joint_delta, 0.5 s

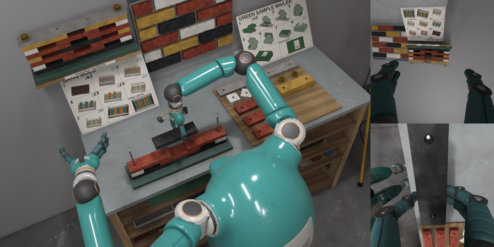R joints 116 45 -87 98 110 -82 93, 432 -35 187, 1 0 -100, 95 -30 1, 49, tips 0 -34 145, 12 32 147, -12 32 146. L joints 93 130 -61 125 -51 26 83, 434 348 460, 88 -41 -24, 42 91 0, 126, tips 0 75 145, 12 -74 147, -12 -74 147. Torso joints 476. Base. Camera -426 519 1421, 54 -37 -76, -65 -75 -10

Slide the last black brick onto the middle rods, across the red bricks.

R443480462523434566524486t500535486i500470490m500471491 L500500499500500500500500
